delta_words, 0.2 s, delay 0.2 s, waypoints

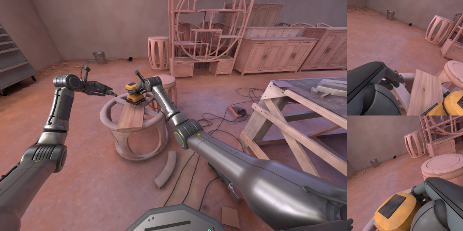R -272 376 734, -80 58 14, 18 0 98, 64, tips 16 14 148, 24 97 149, 5 96 149, -15 98 145, -33 92 130. L -401 365 686, 65 65 38, 60 -14 -79, 114, tips 18 13 147, 25 -124 148, 5 -125 149, -15 -125 145, -33 -123 122. Camera 899, 0 63 77, 100 0 0

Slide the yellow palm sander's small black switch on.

R left 13 down 10 away 2 cw 1 close 15t506541491i500474496m500487498r500495500l500500500 L right 13 up 9 away 26 cw 4 tipright 1i500500500m500500500
